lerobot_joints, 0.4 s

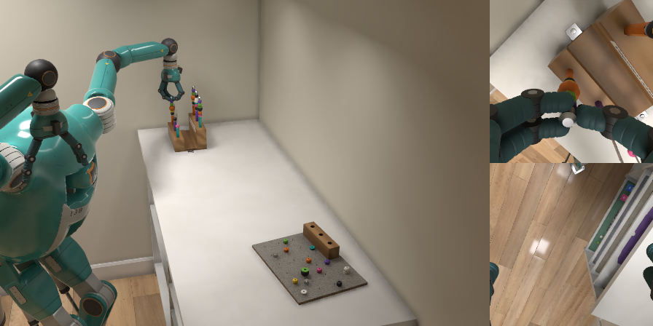R joints 170 100 -92 121 140 -115 4, 278 -284 1166, -1 0 -100, 47 88 0, 126, tips 0 -75 146, 12 74 147, -12 74 147. L joints 107 141 -102 60 -69 90 -71, 95 791 966, 0 0 -100, 98 -20 0, 1, tips 0 11 129, 12 -7 130, -12 -8 130. Torso joints 394. Base. Camera 1095 -1332 1772, -27 86 -43, 95 30 0
{"right_j1.pos": 170.0, "right_j2.pos": 99.8, "right_j3.pos": -91.5, "right_j4.pos": 121.3, "right_j5.pos": 139.8, "right_j6.pos": -115.4, "right_j7.pos": 3.8, "right_grip.pos": 100, "right_thumb_x.pos": 0.0, "right_thumb_y.pos": -74.9, "right_thumb_z.pos": 145.6, "right_index_x.pos": 11.5, "right_index_y.pos": 73.6, "right_index_z.pos": 146.7, "right_middle_x.pos": -11.5, "right_middle_y.pos": 73.6, "right_middle_z.pos": 146.7, "left_j1.pos": 106.8, "left_j2.pos": 140.9, "left_j3.pos": -101.8, "left_j4.pos": 60.2, "left_j5.pos": -68.9, "left_j6.pos": 90.1, "left_j7.pos": -70.9, "left_grip.pos": 1, "left_thumb_x.pos": 0.0, "left_thumb_y.pos": 10.9, "left_thumb_z.pos": 129.3, "left_index_x.pos": 11.5, "left_index_y.pos": -6.5, "left_index_z.pos": 130.1, "left_middle_x.pos": -11.5, "left_middle_y.pos": -8.3, "left_middle_z.pos": 130.3, "t1.pos": 394.0, "forward.pos": 0.0, "left.pos": 0.0, "turn_left.pos": 0.0}

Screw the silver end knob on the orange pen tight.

{"right_j1.pos": 169.7, "right_j2.pos": 99.9, "right_j3.pos": -91.7, "right_j4.pos": 121.5, "right_j5.pos": 139.6, "right_j6.pos": -115.1, "right_j7.pos": 3.6, "right_grip.pos": 100, "right_thumb_x.pos": 0.0, "right_thumb_y.pos": -74.9, "right_thumb_z.pos": 145.6, "right_index_x.pos": 11.5, "right_index_y.pos": 73.6, "right_index_z.pos": 146.8, "right_middle_x.pos": -11.5, "right_middle_y.pos": 73.6, "right_middle_z.pos": 146.8, "left_j1.pos": 111.3, "left_j2.pos": 142.4, "left_j3.pos": -101.5, "left_j4.pos": 61.5, "left_j5.pos": -73.2, "left_j6.pos": 92.0, "left_j7.pos": -124.3, "left_grip.pos": 0, "left_thumb_x.pos": 0.0, "left_thumb_y.pos": 6.5, "left_thumb_z.pos": 127.1, "left_index_x.pos": 11.5, "left_index_y.pos": -4.3, "left_index_z.pos": 129.0, "left_middle_x.pos": -11.5, "left_middle_y.pos": -2.3, "left_middle_z.pos": 127.4, "t1.pos": 395.5, "forward.pos": 0.1, "left.pos": -0.2, "turn_left.pos": 0.0}
